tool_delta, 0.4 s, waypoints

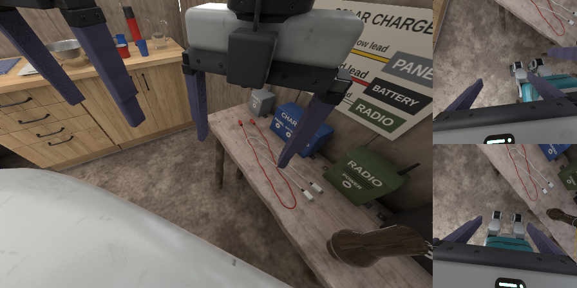R 40 183 156, 0 100 0, 92 0 -40, 128. L -184 135 197, 0 100 0, 92 0 -40, 128. Base. Camera 494, 0 76 65, 100 0 0

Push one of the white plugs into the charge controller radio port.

R523533532501501526460 L500500500 B500500500
